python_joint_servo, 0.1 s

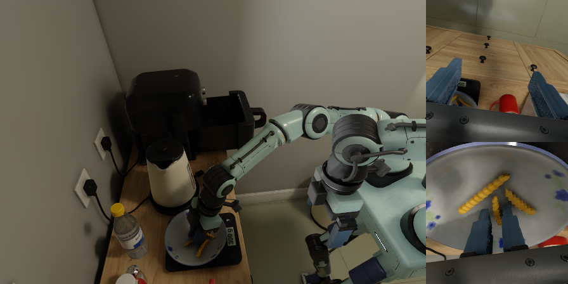R joints -21 62 2 47 -30 49 10, 589 43 44, 37 12 -92, -36 93 -3, 18. L joints -30 0 -8 104 -22 77 26, 294 153 244, 0 0 -100, 0 100 0, 94. Torso joints 287. Camera 529 445 739, -3 -76 -64, -99 9 -6
right.servo_j([-0.371, 1.090, 0.031, 0.825, -0.528, 0.862, 0.179])
right.gripper.move(0.018)
left.servo_j([-0.522, 0.005, -0.140, 1.814, -0.387, 1.336, 0.451])
left.gripper.move(0.094)
torso.move(0.287)

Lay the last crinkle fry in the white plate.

right.servo_j([-0.384, 1.015, 0.047, 0.878, -0.541, 0.894, 0.193])
left.servo_j([-0.522, 0.005, -0.140, 1.815, -0.387, 1.335, 0.452])
